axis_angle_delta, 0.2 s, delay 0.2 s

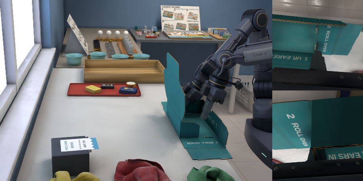R 514 -117 25, 57 0 -82, -1 100 0, 2. L 484 120 100, 27 0 -96, 0 100 0, 0. Base. Camera 919 1252 596, -14 -93 -33, -99 14 4

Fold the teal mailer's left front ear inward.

right position: 0.0 -0.1 -0.4; rotation: -0.09 -0.99 -0.14 1.0; gripper: 0.0
left position: -8.4 4.1 0.2; rotation: 0.03 1.00 -0.02 5.1
